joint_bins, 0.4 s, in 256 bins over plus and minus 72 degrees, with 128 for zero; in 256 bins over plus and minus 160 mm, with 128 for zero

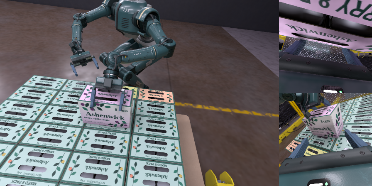R joints 79 -4 -100 58 -11 17 -77, 533 260 608, 16 96 -25, 96 -20 -17, 110. L joints 75 67 -77 81 40 -65 -111, 590 565 612, 53 53 -66, -70 71 0, 110. Torso joints 16. Camera 789 952 1072, -53 -53 -66, -76 65 9

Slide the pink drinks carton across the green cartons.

128 128 128 128 128 128 128 255 128 128 128 130 127 127 129 255 128
